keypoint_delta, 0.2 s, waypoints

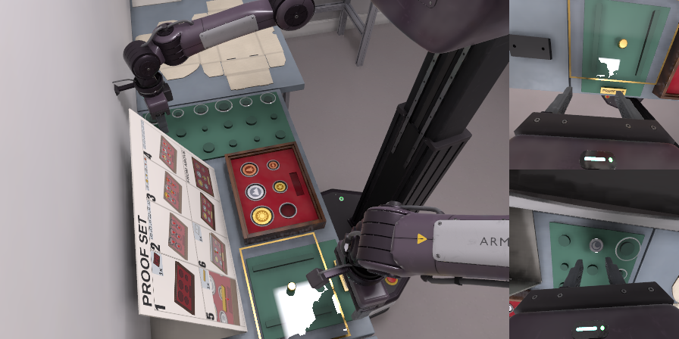R -259 755 701, 0 100 0, -43 0 90, 42. L 173 724 234, 0 100 0, -23 0 97, 81. Base. Camera 822, -1 81 58, 100 1 0

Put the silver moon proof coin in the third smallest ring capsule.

R481508498499501500497500499 L501500500 B500500500
